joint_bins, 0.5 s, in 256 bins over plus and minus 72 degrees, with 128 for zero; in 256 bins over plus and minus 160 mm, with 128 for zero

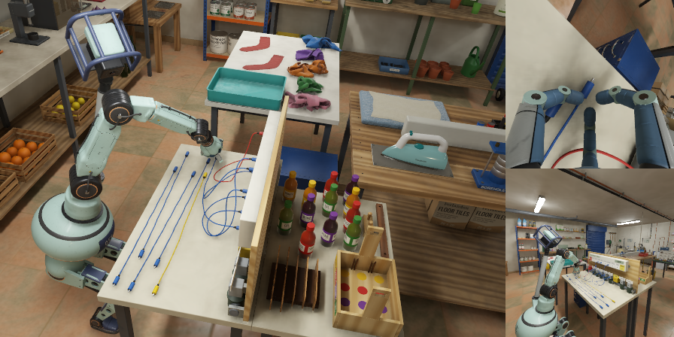R joints -32 7 104 27 33 0, 445 352 24, 19 53 -83, 96 9 28, 20, tips 0 -18 133, 16 9 133, -15 9 132. Torso joints 30. Base. Camera 792 -1214 1165, -9 79 -60, 98 17 8

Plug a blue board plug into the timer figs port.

128 131 129 131 124 124 36 128 128 128 128 128 128 128 128 128 128 128 128 128
